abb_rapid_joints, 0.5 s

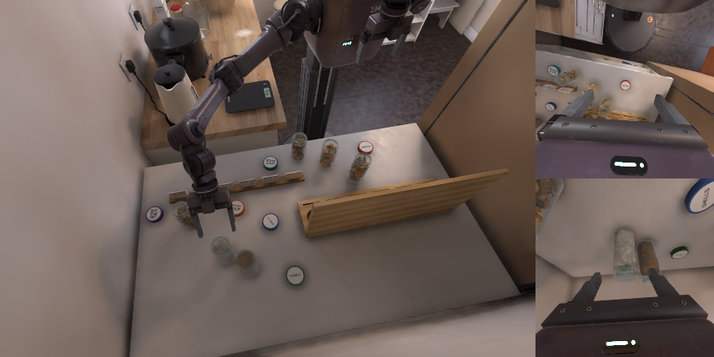R joints 52 65 -23 49 -65 -16 59, 619 -644 145, 63 -7 -77, 11 99 0, 86. L joints 161 11 -107 111 -54 63 -159, 305 -37 350, 0 0 -100, 0 100 0, 110. Torso joints 755. Base. Camera 901 -541 862, -49 11 -87, 28 96 -4
T_ROB_R: MoveAbsJ [52.1,64.6,-22.9,49.5,-64.6,-16.1,59.0], vmax, fine, tool0;
T_ROB_R: g_MoveTo 86.0;
T_ROB_L: MoveAbsJ [160.5,10.8,-107.3,111.4,-53.7,62.5,-158.7], vmax, fine, tool0;
T_ROB_L: g_MoveTo 110.0;
Set_torso [754.6];
Set_base [0.0,0.0,0.0];

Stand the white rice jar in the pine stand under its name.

T_ROB_R: MoveAbsJ [68.0,50.5,-31.4,18.3,-54.5,-15.0,38.6], vmax, fine, tool0;
T_ROB_R: g_MoveTo 73.0;
T_ROB_L: MoveAbsJ [160.6,10.9,-107.1,111.5,-53.7,62.5,-158.6], vmax, fine, tool0;
